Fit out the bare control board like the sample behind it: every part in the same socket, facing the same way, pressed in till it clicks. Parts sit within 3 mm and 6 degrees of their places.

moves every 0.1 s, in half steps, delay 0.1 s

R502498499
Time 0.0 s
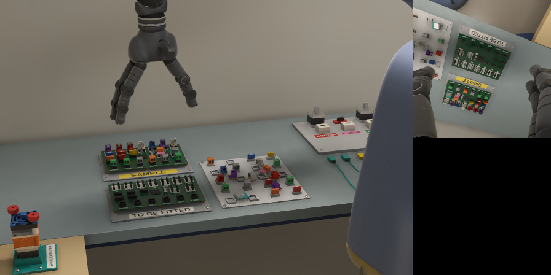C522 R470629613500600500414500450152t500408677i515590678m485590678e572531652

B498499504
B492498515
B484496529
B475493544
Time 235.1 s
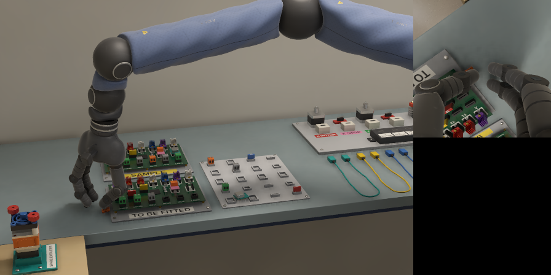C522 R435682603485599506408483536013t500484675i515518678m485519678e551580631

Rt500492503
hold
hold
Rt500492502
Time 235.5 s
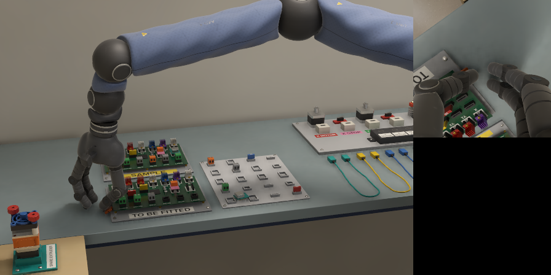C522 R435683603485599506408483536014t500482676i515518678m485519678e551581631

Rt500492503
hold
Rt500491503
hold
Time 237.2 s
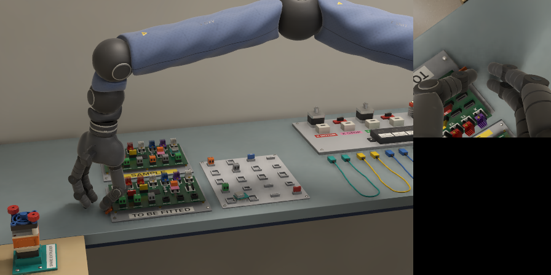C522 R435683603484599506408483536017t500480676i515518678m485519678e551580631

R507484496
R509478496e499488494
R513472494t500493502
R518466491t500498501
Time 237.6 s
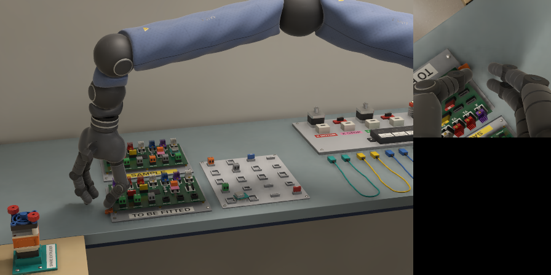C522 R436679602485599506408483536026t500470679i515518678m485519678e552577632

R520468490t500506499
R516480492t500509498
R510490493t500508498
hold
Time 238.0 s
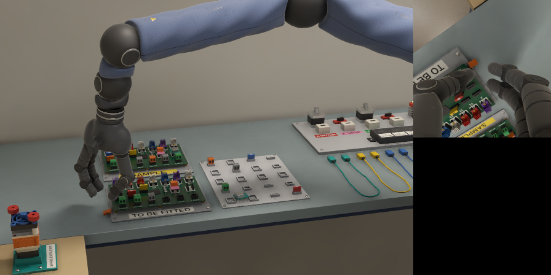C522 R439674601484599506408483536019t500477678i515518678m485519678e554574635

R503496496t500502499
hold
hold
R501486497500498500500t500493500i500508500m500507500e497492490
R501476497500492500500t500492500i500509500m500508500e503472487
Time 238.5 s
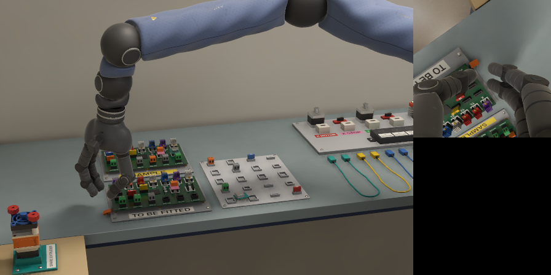C522 R440674601485599506408484536020t500478677i515520678m485520678e554573634

R502474495500474500500e506464490
R504484494500458500500e510476502
R503490496500440500500e512484510
R503496496500428500500m500501500e507500514
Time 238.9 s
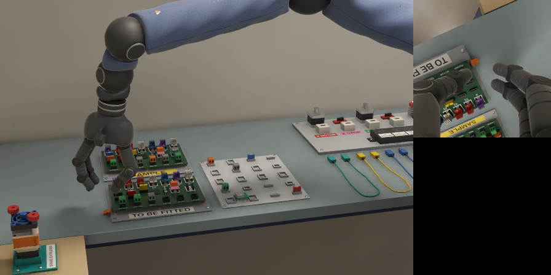C522 R440670600483599501402483508033t500471677i515527678m485527678e556566635

R504496494500418500500
R505498491498414501500
R503496492498414501500
R503498492498412501500e495486480
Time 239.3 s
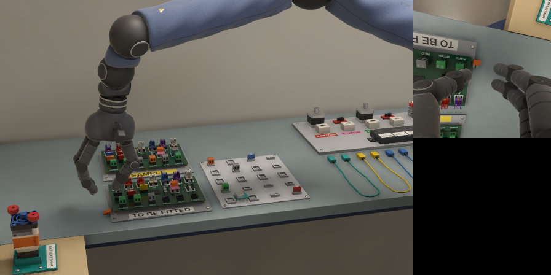C522 R440670599485599493411483457034t500471677i515527678m485527678e558564637

R503498492500412500500
R503496492500412500500
R503496492498414501500
R503500492498416501500e483490448
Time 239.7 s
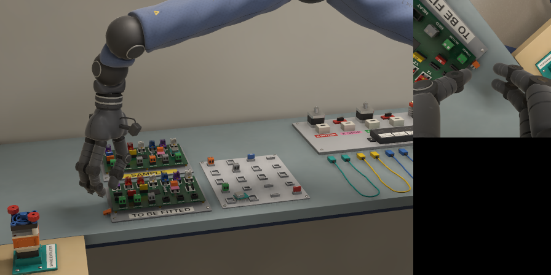C522 R441670597493598484462482409034t500471677i515527678m485528678e557559630

R502502495500426500500
R503504492500436500500e477512453
R501512493500452500500e477532471
R501518497500468500500e480538483
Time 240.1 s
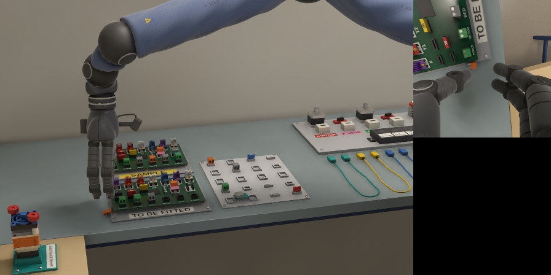C522 R441671597501598482507482402034t500471677i515527678m485528678e553559622

R501518497500484500500e483536488
R501508497e488526495
R503502496e491518495
hold
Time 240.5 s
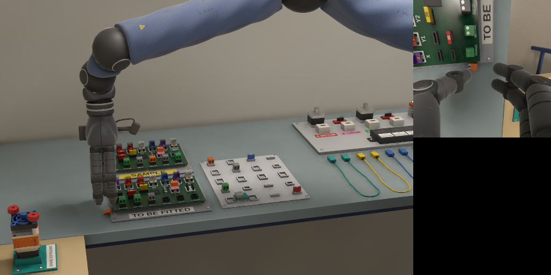C522 R441674597503598482514482403034t500471677i515527678m485528678e552563622

hold
hold
R501512497
R500526496502500499500
R501530497
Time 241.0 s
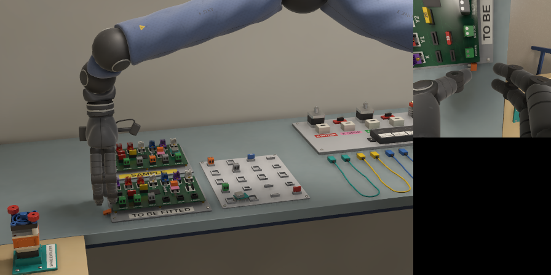C522 R441676596503598482514482403034t500471677i515527678m485528678e551565621

R501524497
R502516499
R501510497
R502504495
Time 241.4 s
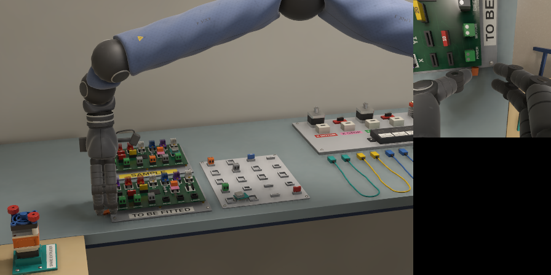C522 R441681596503598483514482403034t500471677i515527678m485528678e550568621

R502502490500502500500
R502498486500520500500
R498498483500542500500
R497500484500552500500
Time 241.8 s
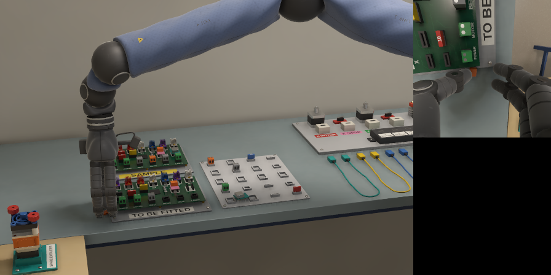C522 R441682595501598482504482402034t500471677i515527678m485528678e551569624

R496498487500554500500
R493498486500554500500
R493500486500554500500t500499500
R491500487500554500500e497522508
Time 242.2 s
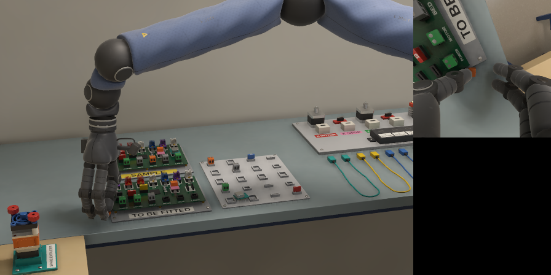C522 R439682592495598483466483408034t500471677i515527678m485528678e552573630

R489498487500550500500
R491500487500532500500
R494500487
R495500489
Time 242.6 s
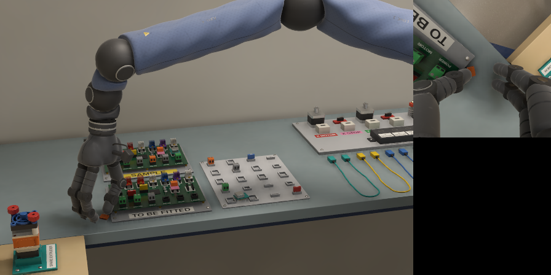C522 R437682590490598486441483421034t500471676i515527678m485528678e551575630

R495498489
R495498489
R495498489
R499494494
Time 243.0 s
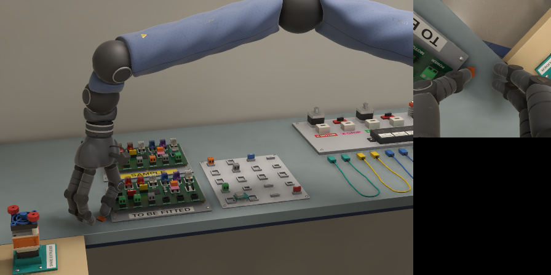C522 R436682588490598485441483421034t500471676i515527678m485528678e550576628

R502486499
R504474503
R503466501
R503466501
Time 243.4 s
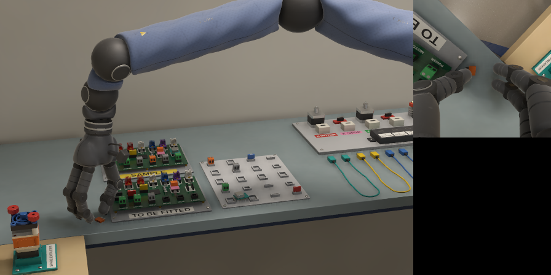C522 R436679588490598485441482421034t500471676i515527678m485528678e551574628

R505470502
R505478502
R503486501
R502494499
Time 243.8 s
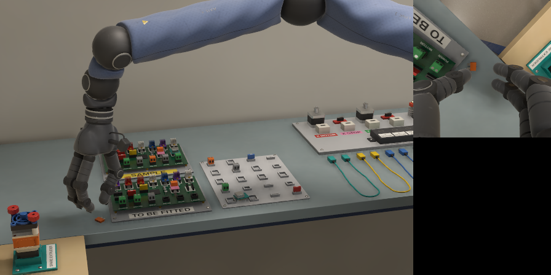C522 R436674589490598485441482421034t500471676i515527678m485528678e552571628

hold
hold
R501496497502486499500
R501494497504468498500
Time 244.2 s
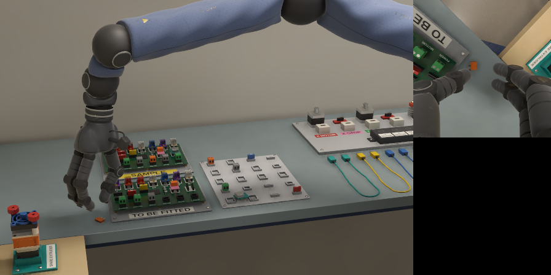C522 R436674589491599485444483419034t500471676i515527678m485528678e552571627

R499494498506450499500
R498494496508440498500e478484424
R501494497510430497500
R500492496511420499500
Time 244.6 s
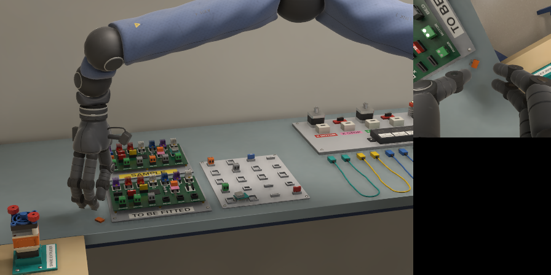C522 R436673589498599488483488402034t500471676i515527678m485528678e549566615

R501492497512416501500
R501492497512418501500e488494435
R502492499510426502500e489510459
R502494499508436503500e491516478
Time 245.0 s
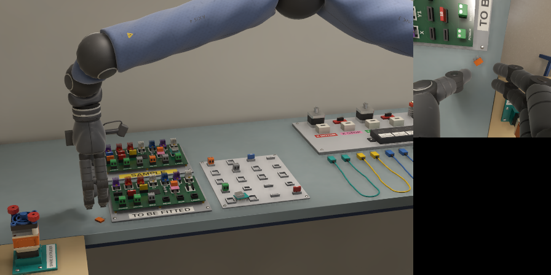C522 R436672589502600496540495408034t500471676i515527678m485528678e547563604

R502496499506450504500e493518490
R502498499504464503500
R504500498503482501500e493518495
R504504498
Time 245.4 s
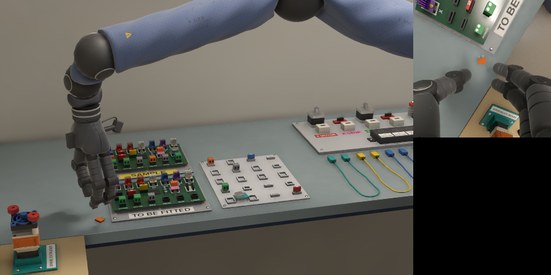C522 R436672589501600499563499423034t500471676i515527678m485528678e547564603

hold
hold
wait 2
Rt500491503i500509503m500509502
Rt500471507i500529506m500528505
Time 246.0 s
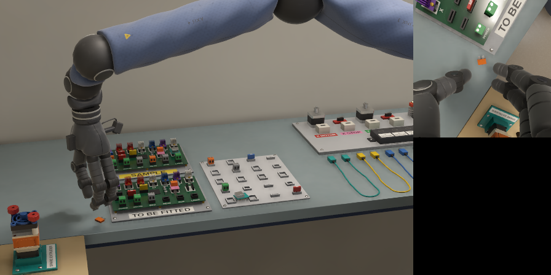C522 R436672589501600500563499423035t500470677i515528678m485528678e546565604

Rt500455504i500544504m500550503
Rt500452498i500552497m500551498
Rt500467495i500537494m500534495
Rt500480495i500521495m500518495
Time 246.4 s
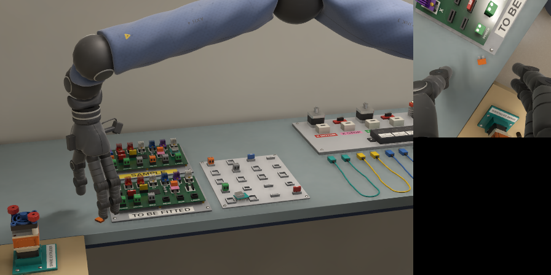C522 R436672589501600500563499423134t500422681i515578682m485579682e546565604

Rt500489497
Rt500494498
Rt500503499i500496500m500497500
Rt500513500i500488500m500488500
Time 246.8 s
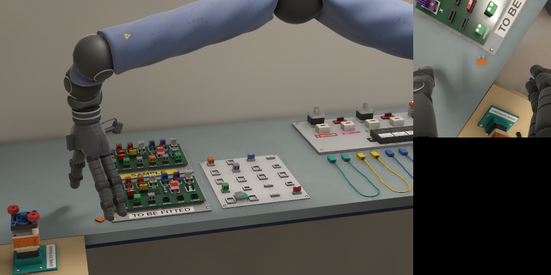C522 R436672589501600500563499423152t500407677i515591678m485590678e546565604

Ri500489500
Rt500510499i500490499m500490499
Rt500508499i500490499m500490499
Rt500507500i500489500m500489500
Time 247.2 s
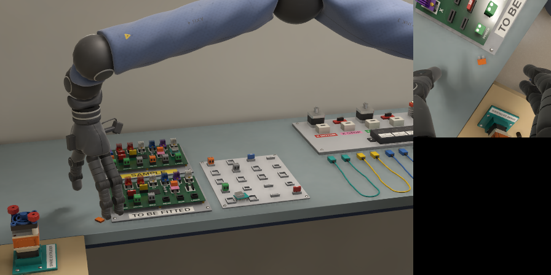C522 R436672589501600500563499423132t500422677i515576678m485576678e546565604

Rt500506500i500488500m500488500
Rt500506500i500488500m500488500
Rt500507500i500488500m500488500
Rt500508500i500488500m500488500
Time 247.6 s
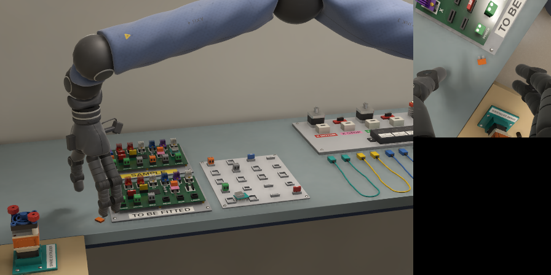C522 R436672589501600500563499423109t500430677i515562678m485561678e546565604

Rt500508500i500488500m500488500
Rt500509500i500488497m500488497
Rt500509500i500488491m500488491
Rt500510500i500487485m500487485
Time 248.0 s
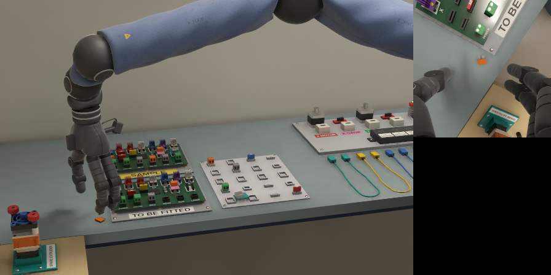C522 R436672589501600500563499423084t500440677i515547676m485546676e546565604

Rt500510500i500488486m500488486
Rt500511496i500489491m500489491
Rt500512489i500490496m500490496
Rt500512485
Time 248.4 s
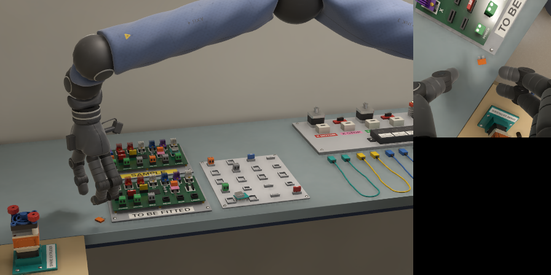C522 R436672589501600500563499423055t500453675i515531661m485531661e546565604

Rt500512486i500495499
Rt500510492
Rt500507497i500499500
Rt500505499
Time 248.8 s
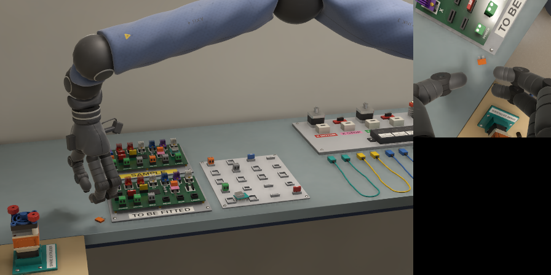C522 R436672589501600500563499423035t500468659i515525660m485526660e546565604

Rt500498502
Rt500503500
Rt500505500i500498500m500497500
Rt500507497i500496499m500496499
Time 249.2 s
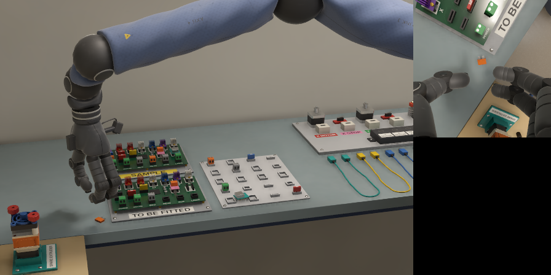C522 R436672589501600500563499423031t500472659i515525660m485525660e546565604

Rt500503499i500498500m500498500
Rt500505497i500495498m500496498
Rt500500501i500501500m500501500
hold
Ri500502501m500502501
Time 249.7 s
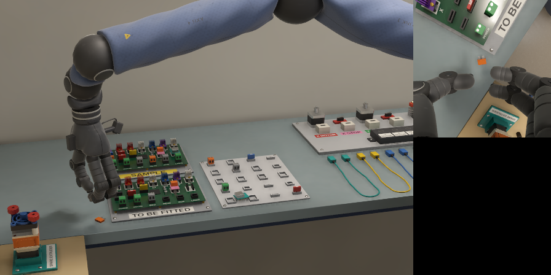C522 R436672589501600500563499423024t500476658i515523659m485523660e546565604

hold
hold
R503538496504498500500t500501499e485544492
R503574496506498499500t500506497i500496498m500496498e476570487
R503574496505498497500t500504500i500497500m500497500
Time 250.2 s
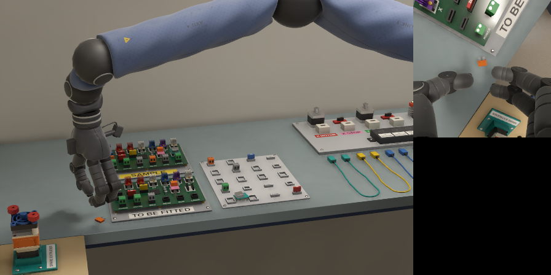C522 R436680589501600502564500423023t500477658i515523660m485523660e545571603

R502542499t500504499i500496499m500496499
R504520498t500510495i500491496m500491496
R504512498t500500499i500499500m500499500
Rt500506497i500494498m500494498
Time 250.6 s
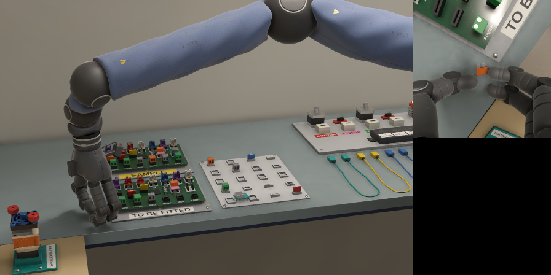C522 R436687589502600503564501423008t500485655i515516657m485516657e543575603

Rt500494504i500503503m500503503
Ri500503502
hold
R504498498
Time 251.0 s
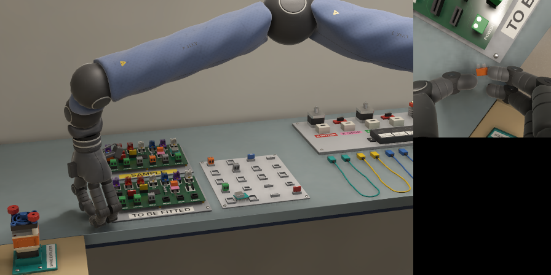C522 R436687589502600503564501423016t500480658i515518660m485518660e543575603

R504502498
R502504499
R502504499
R502504499
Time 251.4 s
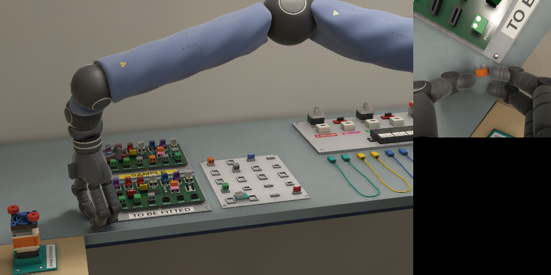C522 R436688589502600503564501423017t500479658i515519660m485518660e543576603

R504504498
R504504498
hold
hold
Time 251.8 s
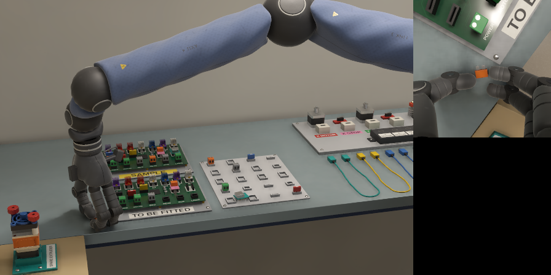C522 R436689589502600503564501423017t500479659i515519660m485519660e543576603

R502498499
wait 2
Rm500501500
hold
Rm500501501
Rt500506500i500496500m500496500
Rt500505500
Rt500505500i500495500m500495500
Rt500499500i500500501m500496500
Rm500496501
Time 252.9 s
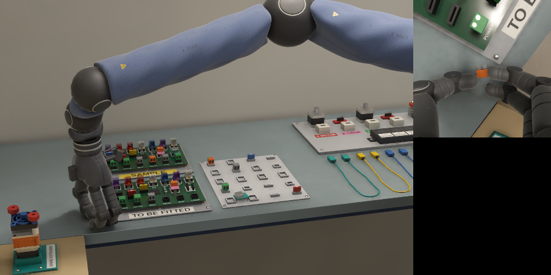C522 R436689589502600503564501423010t500483659i515517661m485514660e543576603

Ri500500499m500495500
Rm500495500
R502500499m500495500
Rt500502499i500498500m500500499
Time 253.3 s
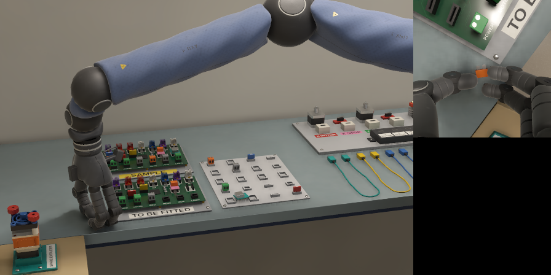C522 R436689589502600503564501423009t500482659i515517660m485509660e543577603

Rt500504498i500496499m500500499
Rt500505498
hold
R504500498
Rt500504498i500495498
hold
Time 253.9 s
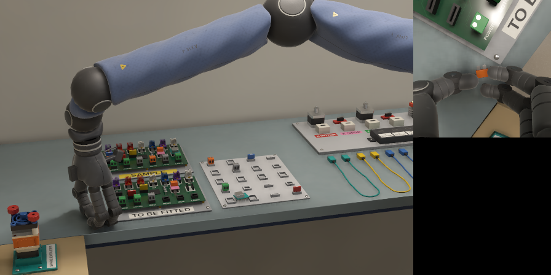C522 R436689589502600503564501423007t500483659i515517660m485508659e543577603

R502500499
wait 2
R502490499
R502484499
R502480499
R504478498
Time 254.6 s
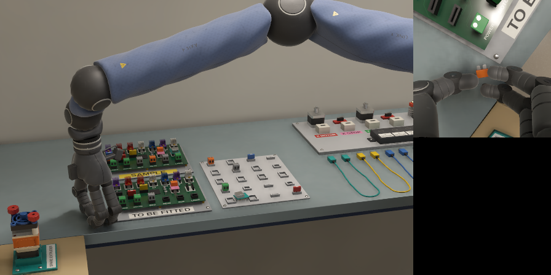C522 R436688589502600503564501423007t500483659i515517661m485508659e543575603

R504478498
R502478499
R502478499
R502478499
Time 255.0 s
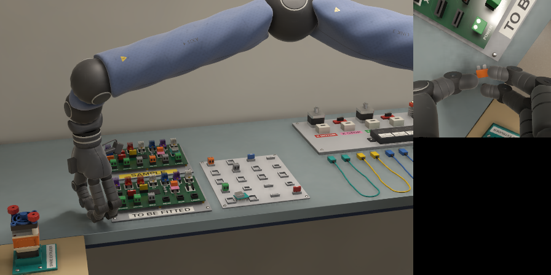C522 R436684589502600503564501423007t500483659i515517661m485508659e544573602

hold
hold
hold
hold
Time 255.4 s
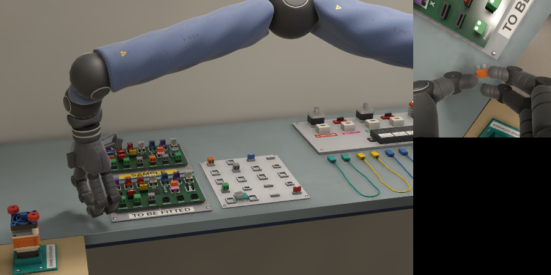C522 R436682589502600503564501423007t500483659i515517661m485508659e544572602

R504480509500506500500
R505464524500514500500
R508462552502528499500
R510472575504542498500
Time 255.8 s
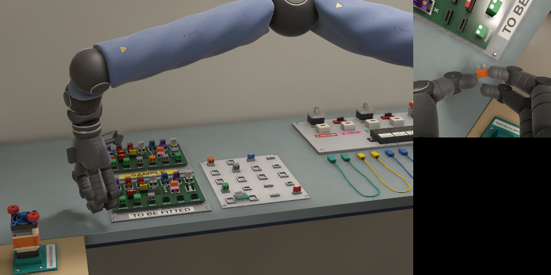C522 R436677592502600503559501419007t500483659i515517661m485508659e545570604

R511484595504552498500
R512494606504556498500
R514500600503554496500e496532515
R513502585503548496500e495526503
